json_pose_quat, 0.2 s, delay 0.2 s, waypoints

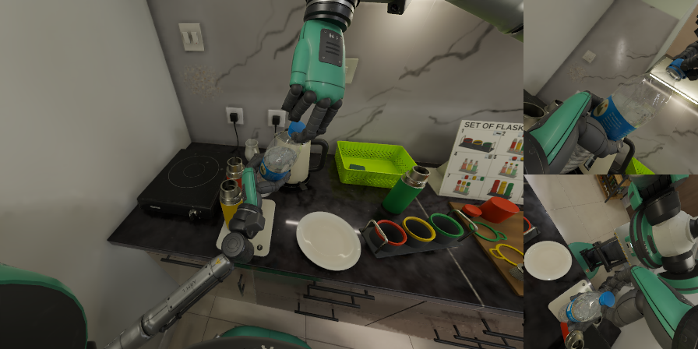R 398 -1 406, 26 33 -91, -90 -25 -35, 23, tips 16 28 124, 24 66 125, 7 66 125, -10 43 56, -22 42 50. L 458 33 263, 77 -64 1, -57 -69 -43, 56, tips 14 -14 124, 20 -91 128, 3 -78 126, -12 -83 122, -28 -86 109. Base. Head 10 40. Camera 101 15 552, 73 13 -67, 17 -99 -1
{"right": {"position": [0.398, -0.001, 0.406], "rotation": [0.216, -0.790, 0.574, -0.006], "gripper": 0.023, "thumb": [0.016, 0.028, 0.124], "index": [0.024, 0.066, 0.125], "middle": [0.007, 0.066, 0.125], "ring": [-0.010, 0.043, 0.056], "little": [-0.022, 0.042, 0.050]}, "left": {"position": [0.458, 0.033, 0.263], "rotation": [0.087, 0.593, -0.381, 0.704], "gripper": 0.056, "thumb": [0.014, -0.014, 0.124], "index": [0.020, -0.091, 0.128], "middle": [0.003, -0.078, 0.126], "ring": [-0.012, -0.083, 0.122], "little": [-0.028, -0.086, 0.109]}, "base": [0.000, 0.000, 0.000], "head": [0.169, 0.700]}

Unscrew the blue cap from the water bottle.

{"right": {"position": [0.397, -0.003, 0.407], "rotation": [0.206, -0.856, 0.473, -0.039], "gripper": 0.007, "thumb": [0.017, 0.053, 0.115], "index": [0.022, 0.052, 0.121], "middle": [0.006, 0.052, 0.119], "ring": [-0.010, 0.043, 0.055], "little": [-0.021, 0.041, 0.052]}, "left": {"position": [0.456, 0.032, 0.264], "rotation": [0.086, 0.594, -0.384, 0.702], "gripper": 0.040, "thumb": [0.017, -0.048, 0.117], "index": [0.020, -0.081, 0.129], "middle": [0.004, -0.064, 0.123]}}
